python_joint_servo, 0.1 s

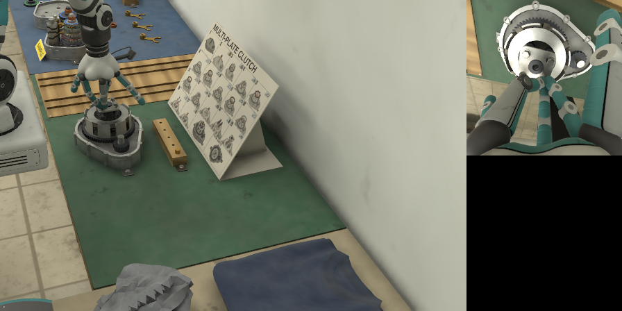R joints -39 15 134 0 31 168, 351 235 945, 0 0 -100, -63 -78 0, 0, tips 0 -5 145, 103 -34 137, 8 0 149, -3 5 148, -98 -32 140. Torso joints 724. Base. Camera 62 -1268 1859, 34 74 -58, 92 -38 6
arm.servo_j([-0.681, 0.263, 2.333, -0.009, 0.543, 2.938])
arm.gripper.move(0.000)
arm.move_thumb(0.000, -0.005, 0.145)
arm.move_index(0.103, -0.034, 0.137)
arm.move_middle(0.008, 0.000, 0.149)
arm.move_ring(-0.003, 0.005, 0.148)
arm.move_little(-0.098, -0.032, 0.140)
torso.move(0.724)
base.move(0.000, 0.000, 0.000)

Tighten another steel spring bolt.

arm.servo_j([-0.682, 0.276, 2.334, -0.006, 0.529, 2.937])
arm.gripper.move(0.021)
arm.move_thumb(0.000, 0.016, 0.129)
arm.move_index(0.098, -0.032, 0.140)
arm.move_middle(-0.013, -0.018, 0.131)
arm.move_ring(0.011, -0.015, 0.131)
arm.move_little(-0.094, -0.031, 0.142)
